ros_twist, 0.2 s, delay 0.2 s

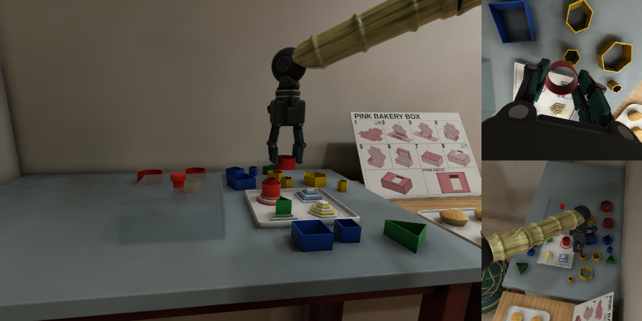R 790 -288 100, 0 -1 -100, -30 -95 1, 52. Camera 234 107 233, 88 -42 -21, -42 -91 1

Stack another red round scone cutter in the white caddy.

twist: {linear: {x: -0.086, y: 0.118, z: 0.006}, angular: {x: 0.00, y: 0.00, z: 0.00}}
gripper: {position: 0.050}
